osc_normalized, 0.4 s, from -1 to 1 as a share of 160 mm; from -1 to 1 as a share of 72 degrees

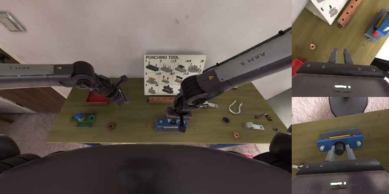R 312 -152 121, 0 0 -100, 6 100 0, 33. L 428 112 153, 21 -37 -90, -87 -49 0, 22. Base. Head 0 57. Camera 125 2 652, 54 0 -84, 0 -100 0

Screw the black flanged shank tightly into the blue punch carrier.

[0.002, -0.009, -0.002, 0.002, 0.000, 0.002, 1.00, 0.000, -0.006, 0.000, 0.000, 0.000, 0.000, 0.61, 0.000, 0.000, 0.000, 0.000, 0.000]
